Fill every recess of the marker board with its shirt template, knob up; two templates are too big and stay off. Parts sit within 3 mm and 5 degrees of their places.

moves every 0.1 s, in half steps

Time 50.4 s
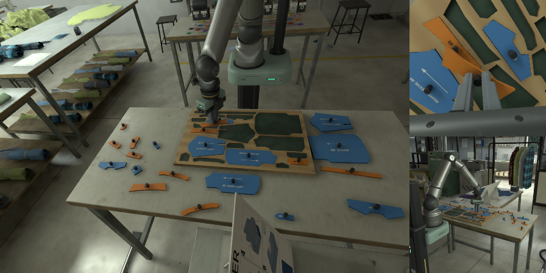C545 R490639407500600500574500568010e533515453

R439512550500556500500
R460520531500534500500
R479526516500518500500
R492526506
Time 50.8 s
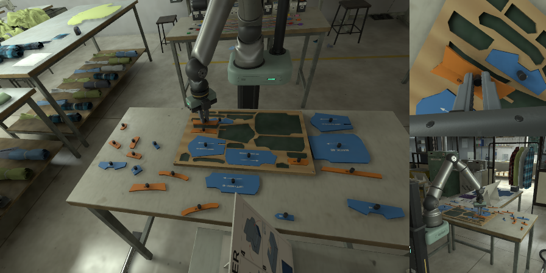C545 R483644413500600500588500548010e529517452

R499522501
hold
hold
R501500499
hold
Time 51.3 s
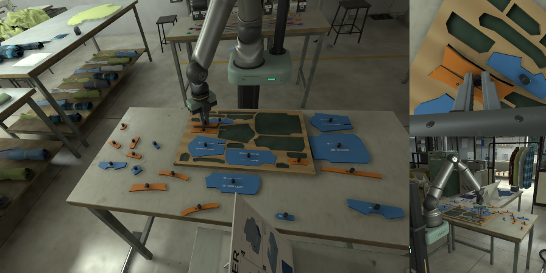C545 R483646413500600500588500548010e528518451

hold
hold
R500506500
R500510500
R500510500
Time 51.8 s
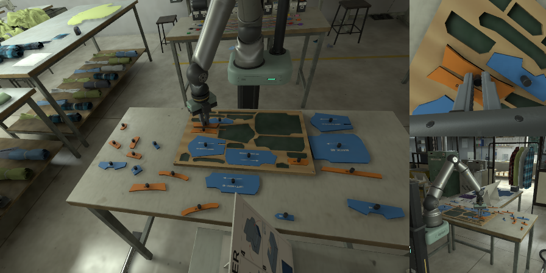C545 R483647413500600500587500548010e527519450

R500508500
R500508500
R500506500
hold
hold
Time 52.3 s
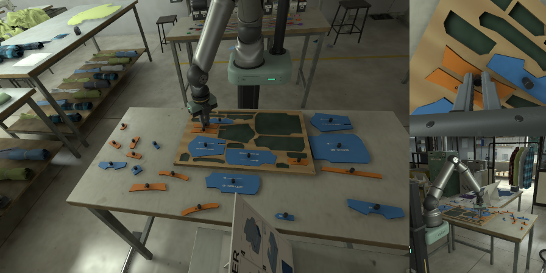C545 R483649413500600500587500548010e527520449

R500502500500500500523
hold
hold
hold
